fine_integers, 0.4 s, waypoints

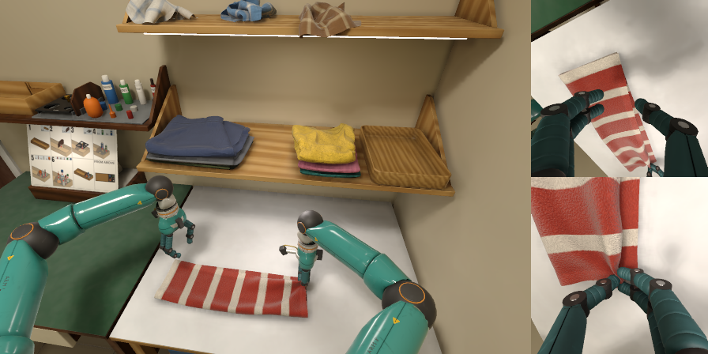R 546 -252 815, -11 0 -99, 99 0 -11, 0, tips 0 -8 146, 12 5 147, -12 4 147. L 562 147 897, -4 -10 -99, 91 -42 0, 43, tips 0 30 146, 12 -30 146, -12 -29 146. Base. Camera 38 -206 1601, 79 12 -60, 14 -99 -1
54629,-25161,81540,-21687,-21630,1216,0,0,-785,14589,1151,490,14701,-1152,417,14683,56190,14718,89651,25916,16633,-1319,4257,0,3021,14572,1152,-2960,14615,-1151,-2932,14641,0,0,0

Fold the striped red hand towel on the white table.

53658,-25078,81022,-22240,-22194,-30,49,0,2182,12698,1151,-1801,13409,-1152,-1833,13397,56192,14723,89649,25919,16635,-1313,4243,0,3000,14570,1151,-2944,14611,-1152,-2943,14634,-2,1,0
